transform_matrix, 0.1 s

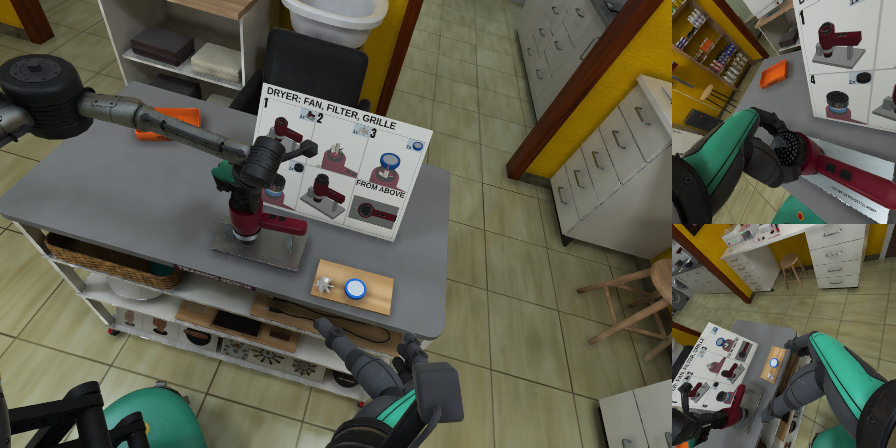R 482 -145 380, 26 82 -50, 78 -48 -39, 96, tips 15 -12 123, 21 106 124, 4 106 125, -13 107 122, -28 104 102. L 512 267 170, 1 0 -100, 6 -100 0, 51, tips 17 -14 124, 23 -80 125, 5 -79 125, -10 -43 56, -22 -42 51. Base. Camera 322 -208 760, 44 44 -79, 83 -53 16
right matrix: 0.565 0.784 0.256 0.482 0.296 -0.482 0.825 -0.145 0.770 -0.391 -0.505 0.380; gripper: 0.096; thumb: 0.015 -0.012 0.123; index: 0.021 0.106 0.124; middle: 0.004 0.106 0.125; ring: -0.013 0.107 0.122; little: -0.028 0.104 0.102
left matrix: 0.998 0.063 0.006 0.512 0.063 -0.998 -0.003 0.267 0.006 0.003 -1.000 0.170; gripper: 0.051; thumb: 0.017 -0.014 0.124; index: 0.023 -0.080 0.125; middle: 0.005 -0.079 0.125; ring: -0.010 -0.043 0.056; little: -0.022 -0.042 0.051
base: 0.000 0.000 0.000

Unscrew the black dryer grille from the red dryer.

right matrix: 0.566 0.784 0.255 0.483 0.295 -0.481 0.826 -0.146 0.770 -0.392 -0.503 0.379
left matrix: 0.879 0.476 -0.010 0.512 0.476 -0.879 -0.002 0.265 -0.009 -0.003 -1.000 0.169; gripper: 0.036; thumb: 0.018 -0.042 0.118; index: 0.021 -0.061 0.122; middle: 0.006 -0.062 0.120
